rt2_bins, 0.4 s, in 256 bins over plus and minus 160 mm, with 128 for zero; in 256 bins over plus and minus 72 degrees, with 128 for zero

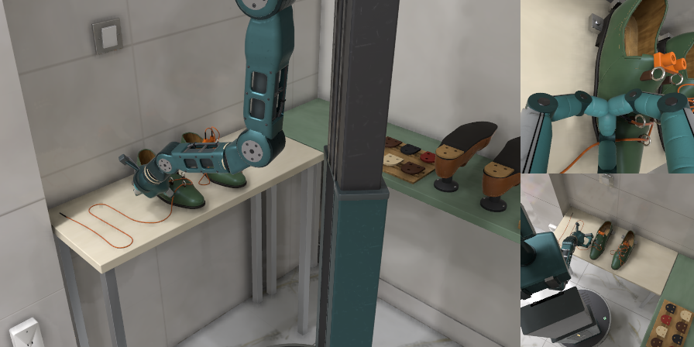R 378 -285 55, 2 -76 -65, -91 -28 30, 0, tips 0 -7 137, 8 5 138, -7 4 138. Base. Camera 148 1215 934, -4 -87 -49, -100 5 -1

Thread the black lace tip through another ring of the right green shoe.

0 161 165 120 146 135 139 255 128 128 128 128 128 128 128 128 128 128 128 128
